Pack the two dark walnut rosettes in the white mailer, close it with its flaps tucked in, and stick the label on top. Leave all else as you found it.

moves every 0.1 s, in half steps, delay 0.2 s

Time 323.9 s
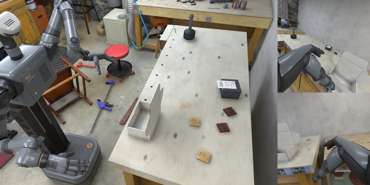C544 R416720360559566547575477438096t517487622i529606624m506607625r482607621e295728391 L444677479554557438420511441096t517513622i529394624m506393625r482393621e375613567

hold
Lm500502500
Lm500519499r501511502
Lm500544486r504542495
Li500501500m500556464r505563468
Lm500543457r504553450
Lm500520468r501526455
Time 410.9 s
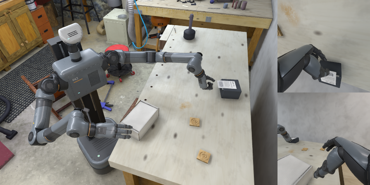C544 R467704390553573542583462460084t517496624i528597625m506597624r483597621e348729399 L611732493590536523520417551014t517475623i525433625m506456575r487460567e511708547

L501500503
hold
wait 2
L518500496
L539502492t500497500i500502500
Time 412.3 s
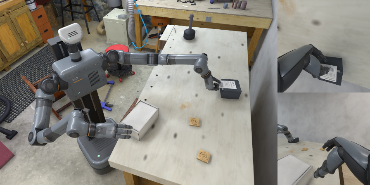C544 R467704390553573542583462460084t517496624i528597625m506597624r483597621e348729399 L620732491590537523520417551005t517469623i525438624m506456575r487460566e514706537

Lt500496500i500503500m500500501r500500501
Li500502501m500500501
Lt500497500i500503500
Lt500497500i500504500
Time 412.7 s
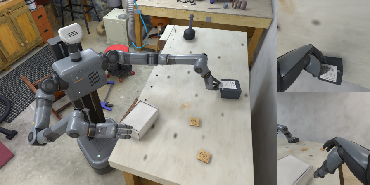C544 R467704390553573542583462460084t517496624i528597625m506597624r483597621e348729399 L620732491590536523520417551000t517465623i525442624m506456575r487460567e514706537

Lt500496500i500504500
Lt500501500i500504500
Lt499500500i500504500
Lt500496499i500503499m500500499r500500499
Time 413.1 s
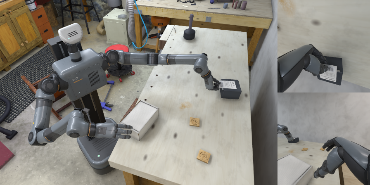C544 R467704390553573542583462460084t517496624i528597625m506597624r483597621e348729399 L620732491590536523520417551000t517462624i524446625m506456575r487460567e514706537

Lt501490497i500507496m500500497r500500497
L500496500t501488497i499509496
L498474499500500504500t501491497i499507497m500500497r500500497
L496450500502500508500m500500497r500500497
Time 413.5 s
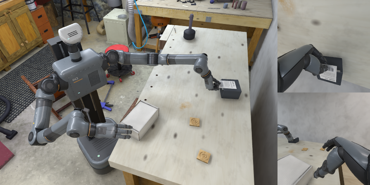C544 R468704390553573542584462460084t517496624i528597625m506597624r483597621e348729399 L621732491590536523520417551000t516461623i524448624m506456573r487460565e514706537

L488430500501500514500i499508497m500500497r500500497
L480418503502500517500t502496499i500506498m500500497r500500497
L474416506503508515500t502498500i500504499m500500497r500500497
L468426508502516513500m500500497r500499498
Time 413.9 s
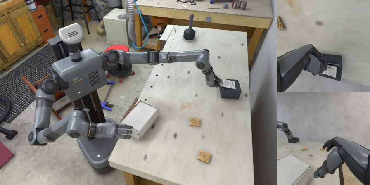C544 R468704390553573542584462460084t517496624i528597625m506597624r483597621e348729399 L619721491587543524527418551000t516459622i524449624m506456569r487460561e515698533

L462442511501524503500t502496499i500504498
L453458511500532496500t502495498i500505497r500499499e488516562
L443468505499538493500t502493498i499506497m500499498r500499499e486520567
L435470498499538493500t502493498i499508497r500499498e481516567
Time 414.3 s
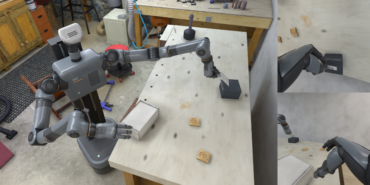C544 R467704390553573543584462460084t517496624i528597625m506597624r483597621e348729399 L611706493587548512538419544000t516460623i524449624m506456566r487459559e514695541

L427472492501538494500t502492497i499509496m500499498e481512558
L423474487501538494500t502491497i499510496e480512553
L420478483502538497500t503491497r500499499e480514544
L417478481502538497500e482514536
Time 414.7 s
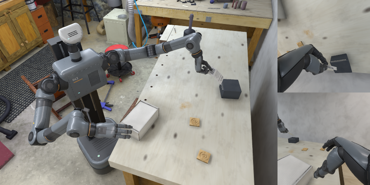C544 R467704390553573543584462460084t517496624i528597625m506597624r483597621e348729399 L596700491589543486545417532000t516459623i524449624m506455564r487458557e510699554

L412482477502538497500e484518528
L410484473504538497500
L407484469504538497500
L407486466504538497500
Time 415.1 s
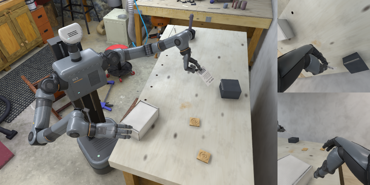C544 R467704390553573543584462460084t517496624i528597625m506597624r483597621e348729399 L578695486583541462549415517000t516459623i524449624m506455564r486457556e507702561

L406490464505540498500
L405492461504540500500
L404494458504538500500e499492506
L402496457504538500500e500484504
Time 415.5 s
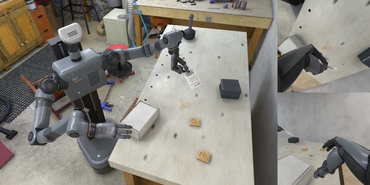C544 R467704390553573543584462460084t517496624i528597625m506597624r483597621e348729399 L556692478570541441550413499000t516459623i524449624m506455564r486457556e506704562

L402498455504540500500
L403500453504540500500
L406506450506538501500
L407508449506538501500
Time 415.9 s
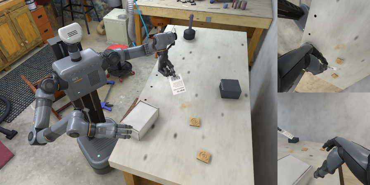C544 R467704390553573542583462460084t517496624i528597625m506597624r483597621e348729399 L537691470554543427547413484000t516459623i524450624m506455564r486457556e506701562

L411512446505540503500
L414516445505540503500
L416522445507538504500e521494450
L424528444506538506500e521510441
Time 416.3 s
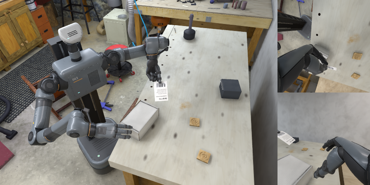C544 R467704390553573542583462460084t517496624i528597625m506597624r483597621e348729399 L516693459531547417541415467000t516459623i524450624m506455564r486457556e509697557

L433536440508538507500e520518431
L442544440508536507500
L456544451508530507500t503493498i499508497m500500499
L472538464505524507500t503494498i499507497
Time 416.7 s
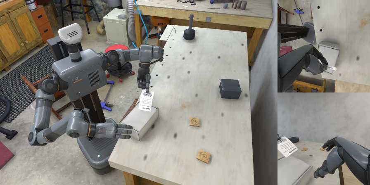C544 R467704390553573542583462460084t517496624i528597625m506597624r483597621e348729399 L498699446505553415532419451000t516459623i524450624m506455564r486457556e513698545

L487522482503514504500t503495499i499506498
L497508494t503497499i500503498m500500501r500501501
Lm500501502r500501502
Lm500501503
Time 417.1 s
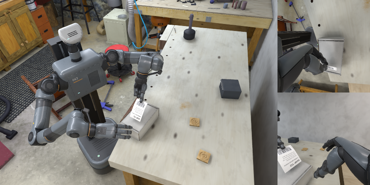C544 R467704390553573542583462460084t517496624i528597625m506597624r483597621e348729399 L491707438488556418525422443000t516459623i524450624m506455563r486457556e515702535

R503500504 L501504503
R520504525500502500500 L502522505
R541508550500506500500 L504540509499500502500
R556512568500510500500 L508544511
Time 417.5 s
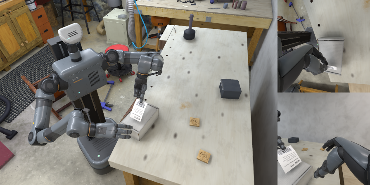C544 R468704391554573542583462460084t517496624i528597625m506597624r483597621e349730399 L491708438488556418525422443000t516459623i524449624m506456566r487458558e514703536

R565516577500512500500 L509542512t502498500i500503499r500500501
R567520578500512500500 L509536509t501499500i500501500r500500501
R563526572500514500500 L509530509t500501500i500499500r500500499
R550536555500514500500 L510526510t500501500i500499500r500500499
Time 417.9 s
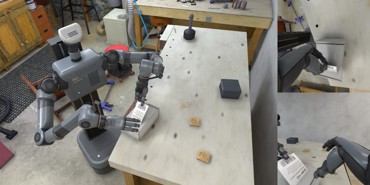C544 R481707406556573538580463454084t517496624i528597625m506597624r483597621e360734402 L493718441487556418526422443000t517459623i524448624m506456566r487458559e513706542

R533542539500510500500 L511522509t500502500i500498500
R515546522 L507514504t500503500i500497500
R505548507 Lt500506500i500494500m500500501r500500502
R500540500 Lt500506500i501492500m500500505r500501505
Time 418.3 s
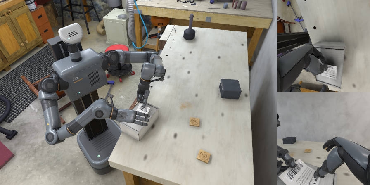C544 R491714416559573534576463447084t517496624i528597625m506597624r483597621e367738406 L495723442487556418526422443000t516461623i524447624m506456566r487458558e512707545

R498528499 Li501492501m500500506r500502506
R498524499 Lt501503501i501493501m500500506r500501505
R498524499 Lm500500504r500501504
R500524500t498500499 Lm500500503
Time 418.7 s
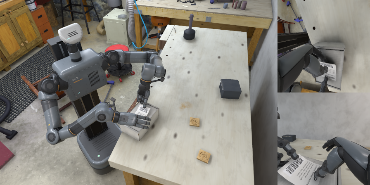C544 R491722417560573534576462447084t518496624i528597625m506597624r483597621e364743410 L495724442488556418526422443003t516467623i525439624m506456571r487459563e512707546

hold
Rt494497498 Lr500500501
Rt493496499 L501500503i500498501
Rt492496499 Li500499501
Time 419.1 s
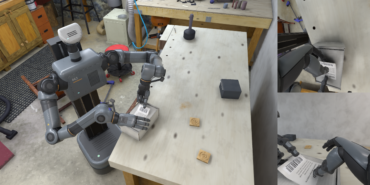C544 R490723416559573535576464447081t521499624i528597625m506597624r483597621e364742410 L495723442488556418526422443005t517468624i525437625m506456575r487460566e512707546

Rt492495499
Rt491495499 Li500500501
R505518498t491494499
Rt490494498 Li500501500
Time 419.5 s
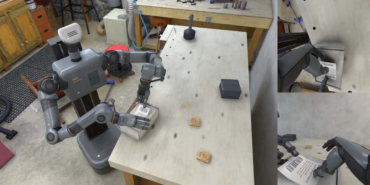C544 R490723416559573535577464447081t520499624i528597625m506597624r483597621e364742410 L495723443488556418526422443005t517468624i525437625m506456575r487460567e512707546

L505500503
Rt490493498 L508498507i500501499
Rt489493498 L510498510
L517496519
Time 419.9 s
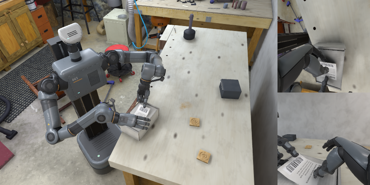C544 R490723417559573535577464447082t519498624i528597625m506597624r483597621e364742410 L495723443487556418526422443005t517468624i525437626m506456575r487460567e511707547

R503520499t488492497 L523492529i500503499
Rt487492496 L524492531i500501500
R502522497 L525494530
Rt488491496 L519496520
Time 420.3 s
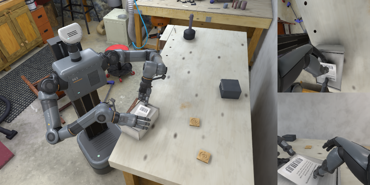C544 R491723417559573535576464446082t518499624i528597625m506597624r483597621e364743410 L498722448487556418526422443005t517468624i525439625m506456575r487460567e510705552

R503522495
Rt488491497
L502502497
Rt487490496
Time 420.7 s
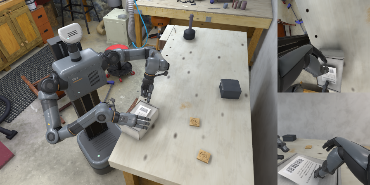C544 R491723417559573535576464446082t518498624i528597625m506597624r483597621e364743410 L501721452488556418526422443005t517468624i525439625m506456575r487460567e509704555

Rt487490496 L503500499t500501500
R504506497 L512490511t500506500i501494500
R505486503t487490496 L523476529t500512500i501489500e491496525
R515484518 L531466543t500516500i502484500e487496532
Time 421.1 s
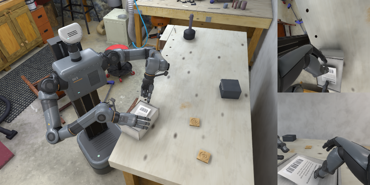C544 R491723417559573535576464446083t518498623i528597625m506597624r483597621e364743410 L501721452488556418526422443005t517468624i525439625m506456575r487460567e509704556

R525492534t497497499 L535460552t500518500i502482500
R520510530t508505503 L532462550
R506528510t511508503 L524472539
R498530499t508508503 L514484519
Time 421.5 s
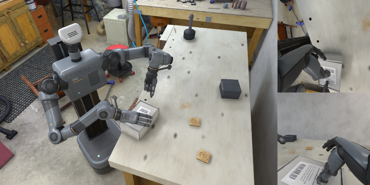C544 R494721421559573534576463447092t505488620i528597625m506597624r483597621e369742411 L508714460487556418526422443028t517484624i526423625m506456575r487460567e506703561

Rt505506501 L507496504
R507504499t501504501
R510486506
R520480522t498502500
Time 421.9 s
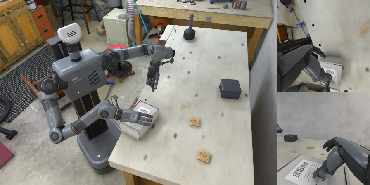C544 R494723422559573534576463447084t519496624i528597625m506597624r483597621e369743412 L510710466487556418526422443039t517491624i527416625m506456575r487460567e505702564

R526488540t498499500
R518510530t498498500
R507530508t499498500
R499526497
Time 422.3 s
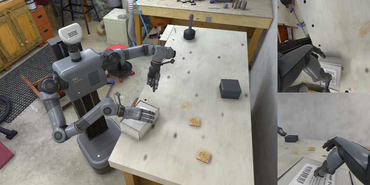C544 R498720427559573534576463447082t518499624i528597625m506597624r483597621e374743413 L511710466488556418526422443039t517491624i527416625m506456575r487460567e505702564

hold
R504502500t496497499
R507484504t495496499 L503502499
R518480521t495496499e523492499
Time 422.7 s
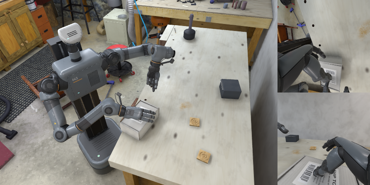C544 R498723428559573534576463447081t520499624i528597625m506597624r483597621e374744414 L511710466488556418526422443039t517491624i527416625m506456575r487460567e505702564

R527488538t499499499e534494509
R521510532t501500500e519504515
R508530511e495512513
R498526499e489512508
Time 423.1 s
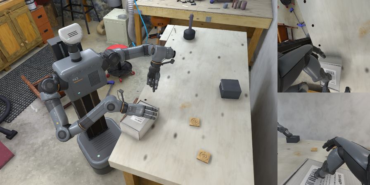C544 R503721433559573534576463447084t516496623i528597625m506597624r483597621e379743416 L511710466488556418526422443039t517491624i527416625m506456575r487460567e505702564

R497516496t499500500e494506503
R503488499t496498499e506494497
R505456496t495497499e518480487
R492440468e507474474
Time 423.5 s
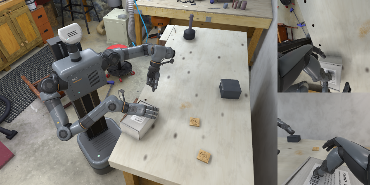C544 R502723434559573534576464447081t520499624i528597625m506597624r483597621e379743416 L511710466488556418526422443039t517491624i527416625m506456575r487460567e505702564

R474446435t500499500e484474463
R464458412e467474461
R464468404e461476463
R466472405e462476465
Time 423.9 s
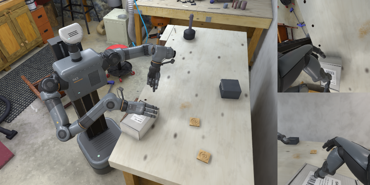C544 R500712424559573534576463447084t516496623i528597625m506597624r483597621e377738409 L511710466488556418526422443039t517491624i527416625m506456575r487460567e505702564

R466472408e466474467
R469474419500502500500e472476473
R476480436
R486486463
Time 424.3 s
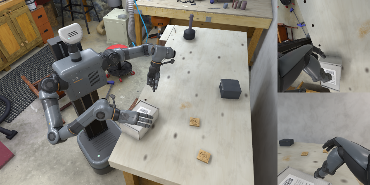C544 R492706404559573534576463447084t517496623i528597625m506597624r483597621e369732402 L511710466487556418526422443039t517491624i527416625m506456575r487460567e505702564

R495496488
hold
hold
R500500500
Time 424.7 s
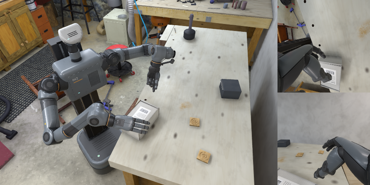C544 R489704397559573534576463446084t517496623i528597625m506597624r483597621e368731401 L511710466487556418526422443039t517491624i527416625m506456575r487460567e505702564

hold
hold
hold
hold
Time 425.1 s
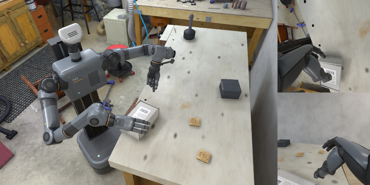C544 R489704397559573533576463446084t517496623i528597625m506597624r483597621e368731401 L511710466488556418526422443039t517491624i527416625m506456575r487460567e505702564

hold
hold
hold
hold
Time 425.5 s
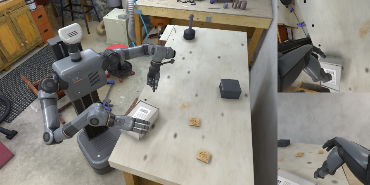C544 R489704397559573533576463446084t517496623i528597625m506597624r483597621e368731401 L511710466488556418526422443039t517491624i527416625m506456575r487460567e505702564

done
